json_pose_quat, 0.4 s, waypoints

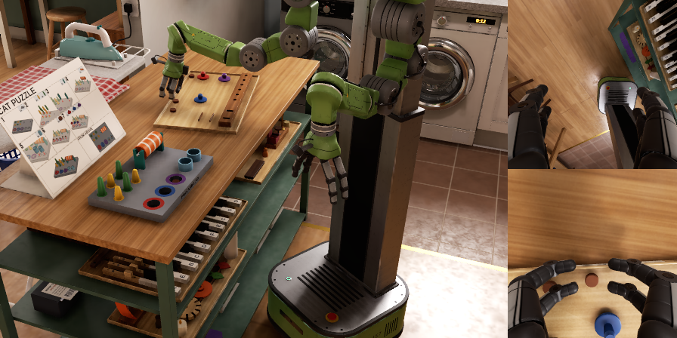R 338 -642 34, 14 -15 -98, -73 -68 0, 41, tips 18 -29 131, 18 29 131, -18 29 131, -18 -28 131. L 424 309 176, 0 0 -100, 0 -100 0, 126, tips 18 74 147, 18 -74 147, -18 -74 147, -18 74 147. Base. Camera 1307 1260 1016, -49 -69 -53, -82 58 1
{"right": {"position": [0.338, -0.642, 0.034], "rotation": [0.041, 0.912, -0.396, 0.096], "gripper": 0.041, "thumb": [0.018, -0.029, 0.131], "index": [0.018, 0.029, 0.131], "middle": [-0.018, 0.029, 0.131], "ring": [-0.018, -0.028, 0.131]}, "left": {"position": [0.424, 0.309, 0.176], "rotation": [0.001, -1.000, 0.000, 0.001], "gripper": 0.126, "thumb": [0.018, 0.074, 0.147], "index": [0.018, -0.074, 0.147], "middle": [-0.018, -0.074, 0.147], "ring": [-0.018, 0.074, 0.147]}, "base": [0.000, 0.000, 0.000]}

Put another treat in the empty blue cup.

{"right": {"position": [0.339, -0.640, 0.032], "gripper": 0.038, "thumb": [0.018, -0.025, 0.131], "index": [0.018, 0.026, 0.131], "middle": [-0.018, 0.026, 0.131], "ring": [-0.018, -0.025, 0.131]}}
